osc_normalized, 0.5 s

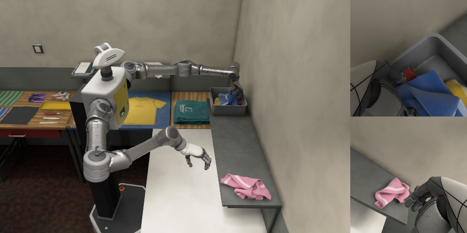R 616 -336 496, 18 0 -98, 98 1 18, 59, tips 12 13 134, 24 88 136, 6 89 135, -11 89 131. L 792 442 401, -43 -7 -90, -89 -14 43, 21, tips 16 -32 134, 26 -69 135, 7 -70 135, -11 -70 131. Base. Camera 649 -1256 1485, -13 79 -61, 99 16 0

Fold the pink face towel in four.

[0.000, 0.000, 0.000, 0.000, 0.000, 0.000, -0.14, 0.000, 0.000, 0.000, 0.000, 0.000, 0.000, 0.000, 0.000, 0.000, 0.000, 0.000, 0.000, 0.031, 0.003, 0.004, 0.006, -0.067, -0.002, 0.48, -0.002, -0.001, 0.002, -0.012, 0.003, 0.003, -0.001, -0.002, 0.002, 0.000, 0.007, -0.003, 0.000, 0.000, 0.000]
